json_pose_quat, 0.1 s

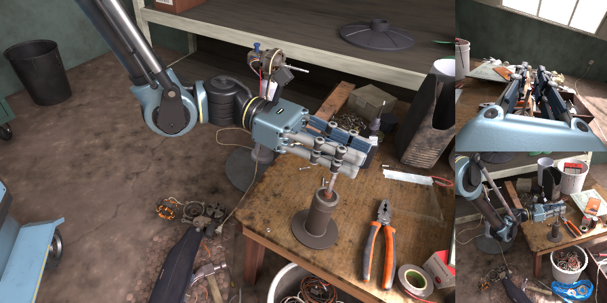R 31 -913 222, -76 -65 0, -65 76 0, 22. Camera -251 -660 530, 72 -15 -68, -20 -98 0
{"arm": {"position": [0.031, -0.913, 0.222], "rotation": [0.661, 0.245, -0.664, 0.247], "gripper": 0.022}}

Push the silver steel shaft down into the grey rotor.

{"arm": {"position": [0.042, -0.904, 0.200]}}
